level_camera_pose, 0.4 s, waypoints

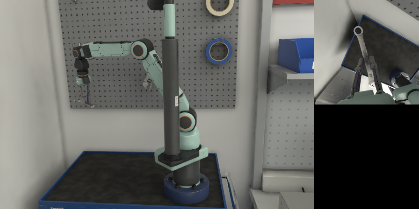R -306 264 1159, -3 98 18, 82 -8 56, 13. Camera 1556, -1 25 97, 100 3 0
R424566540497598518582492556013

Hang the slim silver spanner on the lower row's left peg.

R424525547487580559592487538000
